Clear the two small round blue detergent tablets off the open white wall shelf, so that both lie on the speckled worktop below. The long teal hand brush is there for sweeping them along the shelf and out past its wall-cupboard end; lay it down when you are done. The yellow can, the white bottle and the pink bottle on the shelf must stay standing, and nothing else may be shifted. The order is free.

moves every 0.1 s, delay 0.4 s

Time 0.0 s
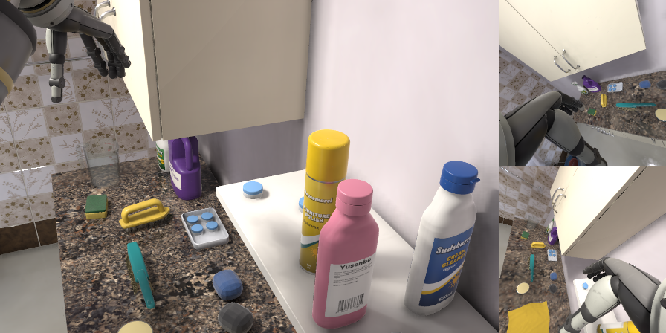C530 R448560413500600499540500592081t513490603i518589604m503590605r489590602l476588586e423568336 L366579467500600500460500408081t513510603i518411604m503411605r489410602l476412586e284566460

hold
R499507501
R498517504501501501500
R497530507502503502500
R497542510503504503500
R496550511504503503500
R495552512504503504500
R494552512503504504500
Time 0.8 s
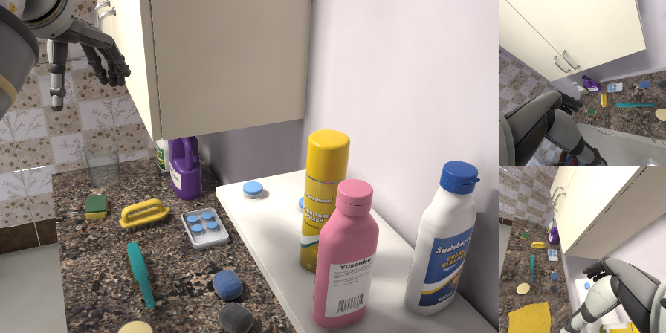C530 R447565414499600500541500591081t513490603i518589604m503590605r489590602l476588586e424570335 L366579467500600500460500408081t513510603i518411604m503411605r489410602l476412586e284566460

R494553512503504503500
R495553512504504503500
R495552512504504504500
R496552513504504504500
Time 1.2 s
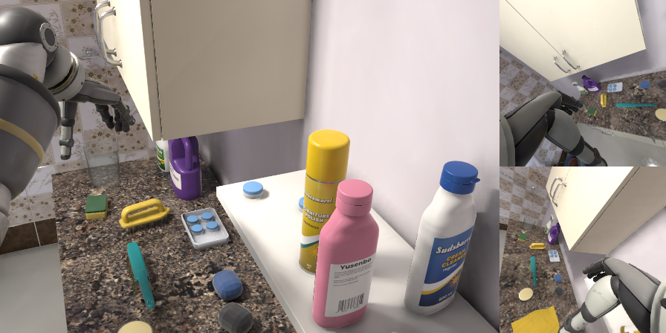C530 R445586419494600506546498589081t513490603i518589604m503590605r489590602l476588586e432583329 L366579467500600500460500408081t513510603i518411604m503411605r489410602l476412586e284566460

R496552515504505504500
R496548516504505504500t500503501i500498501m500499500r500499500l500499500e512540508
R496542515503504503500t500509502i500496501m500497500e502514499
R496538514503504503500t500501500i500499500m500499500r500499500
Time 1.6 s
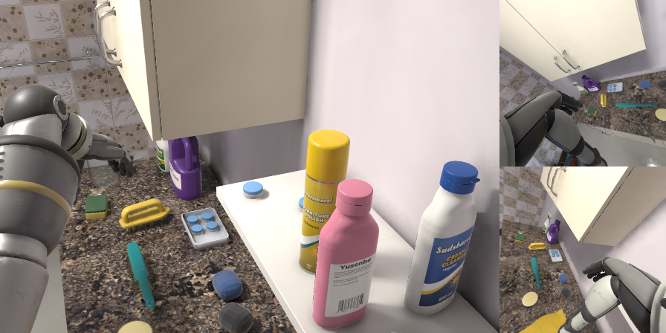C530 R443609425490599512552495585081t513490603i518589604m503590605r489590602l476588586e439599328 L366579467500600500460500408081t513510603i518411604m503411605r489410602l476412586e284566460

R497542516504505504500m500499500r500499500l500498501
R498546520506505505500t500497499i500500501m500498500r500498500
R499549523506506506500r500498500
R500549524506507506500t500502501i500497501m500499500r500499500l500499501
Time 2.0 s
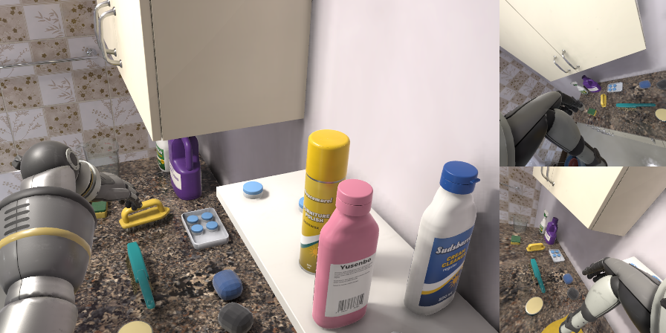C530 R441629431486597518558494581079t513495605i518586605m503588605r489589602l476587586e444614330 L366579467500600500460500408081t513510603i518411604m503411605r489410602l476412586e284566460

R499548526507508506500t500504501i500501500r500498500
R499547527507508506500t500511502i500499500m500498500r500496500l500498501
R500546529507508507500t500503500i500501500m500497500r500498500l500502499
R502545530507509507500t500501500i500497500m500495500r500496500l500501500
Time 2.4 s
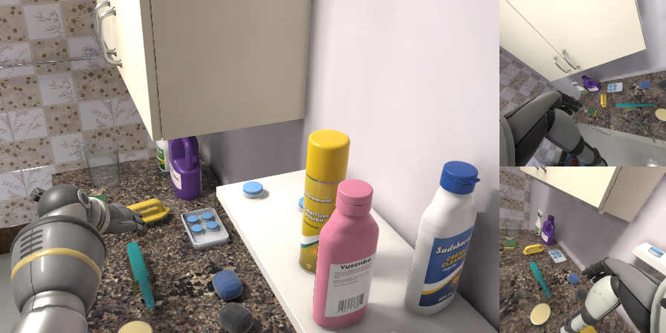C530 R440648440480594527565492576081t513492604i518585606m503586605r490587602l476585587e445617332 L366579467500600500460500408081t513510603i518411604m503411605r489410602l476412586e284566460

R502544531508509507500t500499499i500496500m500495500r500496500
R501543532509509507500t500502499m500495500r500496500l500498501
R501543533508509507500t500503499i500497499m500496500r500496500l500496502e488547525
R502542533508510508500t500504500i500497500m500496500r500496500l500496502
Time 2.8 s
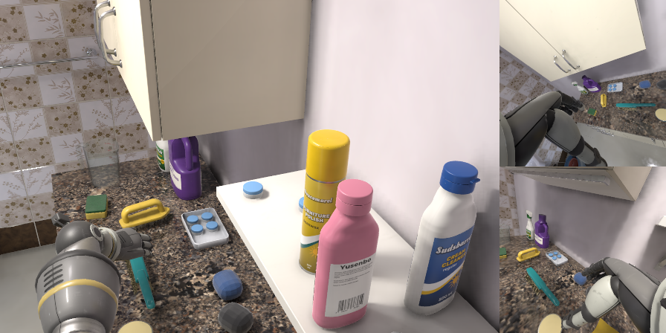C530 R440668453475589539574492567073t513499605i518585606m503584605r490584602l476585587e448635341 L366579467500600500460500408081t513510603i518411604m503411605r489410602l476412586e284566460

R502542534509510508500t500504500i500496500m500496500r500496500l500495502
R502543533508510507500t500509500m500498500r500495500l500494502
R502542533508509507500t501521499i500491500m500496500
R502540532508509507500t500501500i500499500m500498500r500498500l500496501
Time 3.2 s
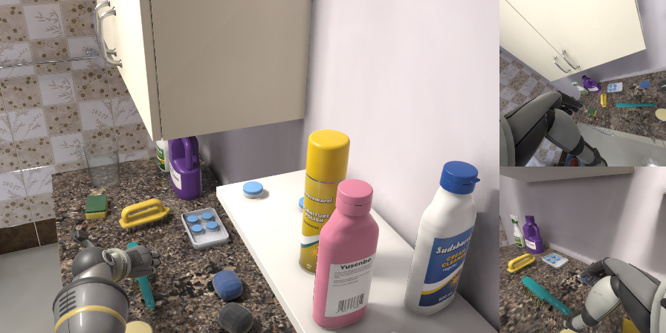C530 R440687467471580552583493555065t513501604i518579605m503578605r490578602l477581589e444656351 L366578467500600500460500408081t513510603i518411604m503411605r489410602l476412586e284566460

R501532526507507506500t499496500i500498500m500497500r500498500
R501523518505505504500t499493500i500499500m500498500
R501512509502503502500t500497500
hold
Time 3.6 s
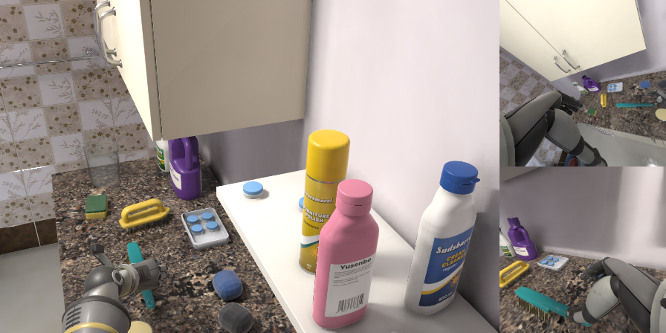C530 R441705482471570566590498543045t513515604i517572606m503574605r490573602l476575591e434675363 L366579467500600500460500408081t513510603i518411604m503411605r489410602l476412586e284566460

hold
hold
hold
hold
